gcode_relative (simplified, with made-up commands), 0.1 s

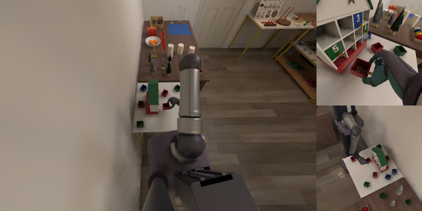R 469 -48 86, -1 47 -88, 100 0 -1, 29, tips 15 15 124, 16 74 125, 7 44 64, -10 41 57, -21 41 52. Base. Camera 8 140 935, 49 -9 -87, -19 -98 0

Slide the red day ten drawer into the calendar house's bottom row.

G91 G1 X9.4 Y7.7 Z1.2 A0.5 B-0.1 C-0.5 S13.9
M100 (little) -0.4 0.9 -0.7
